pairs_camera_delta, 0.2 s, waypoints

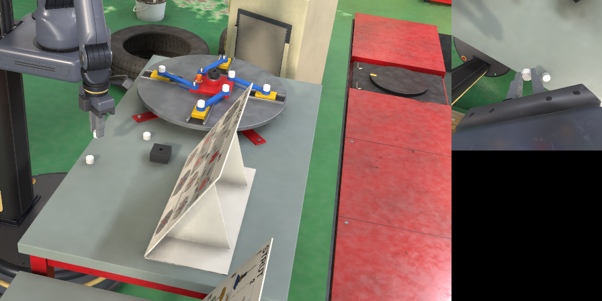R -351 -55 1723, -10 82 56, 62 49 -61, 20. Base. Camera 1011, 9 -83 -56

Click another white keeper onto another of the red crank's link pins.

position x=+55 y=-30 z=+32 rotation rx=-0.4 ry=+0.6 rz=-0.1 grip=-20 | base forward=-1 left=+1 turn_left=+0.0
